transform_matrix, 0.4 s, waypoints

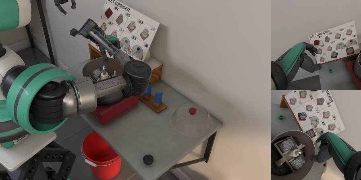R 516 -9 289, 5 -23 -97, 98 20 0, 33, tips 15 15 124, 15 84 125, 6 43 75, -10 40 66, -21 39 60. L 586 319 404, 15 -39 -91, -97 10 -21, 40, tips 15 -19 124, 24 -74 125, 7 -74 125, -10 -40 66, -22 -39 59. Base. Camera -285 -747 1050, 60 45 -67, 60 -80 0
right matrix: -0.198 0.979 0.049 0.516 0.952 0.204 -0.228 -0.009 -0.233 0.002 -0.973 0.289; gripper: 0.033; thumb: 0.015 0.015 0.124; index: 0.015 0.084 0.125; middle: 0.006 0.043 0.075; ring: -0.010 0.040 0.066; little: -0.021 0.039 0.060
left matrix: -0.170 -0.973 0.154 0.586 -0.916 0.099 -0.388 0.319 0.363 -0.207 -0.909 0.404; gripper: 0.040; thumb: 0.015 -0.019 0.124; index: 0.024 -0.074 0.125; middle: 0.007 -0.074 0.125; ring: -0.010 -0.040 0.066; little: -0.022 -0.039 0.059
base: 0.000 0.000 0.000

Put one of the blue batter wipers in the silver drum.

right matrix: -0.647 0.740 0.183 0.562 0.711 0.672 -0.208 -0.082 -0.277 -0.004 -0.961 0.251; gripper: 0.014; thumb: 0.016 0.031 0.122; index: 0.016 0.065 0.123; middle: 0.006 0.043 0.073; ring: -0.010 0.040 0.065
left matrix: -0.170 -0.973 0.154 0.586 -0.917 0.099 -0.387 0.319 0.362 -0.207 -0.909 0.404; index: 0.024 -0.075 0.125
